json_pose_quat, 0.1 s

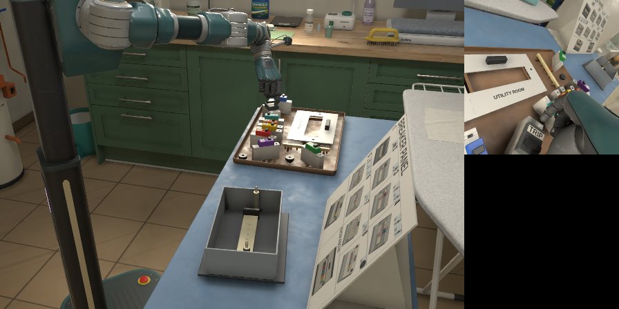R 610 -7 87, 0 0 -100, -18 -98 0, 39, tips 15 9 125, 15 83 126, 6 44 75, -10 40 66, -22 39 59. Base. Camera -200 -1265 695, 41 78 -48, 88 -47 -1
{"arm": {"position": [0.610, -0.007, 0.087], "rotation": [0.002, -0.996, 0.091, 0.002], "gripper": 0.039, "thumb": [0.015, 0.009, 0.125], "index": [0.015, 0.083, 0.126], "middle": [0.006, 0.044, 0.075], "ring": [-0.010, 0.040, 0.066], "little": [-0.022, 0.039, 0.059]}, "base": [0.000, 0.000, 0.000]}

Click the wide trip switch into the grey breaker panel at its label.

{"arm": {"position": [0.611, -0.007, 0.072], "rotation": [0.002, -0.996, 0.091, 0.001], "gripper": 0.034, "thumb": [0.015, 0.011, 0.125], "index": [0.015, 0.078, 0.126], "ring": [-0.010, 0.041, 0.067], "little": [-0.021, 0.039, 0.059]}}
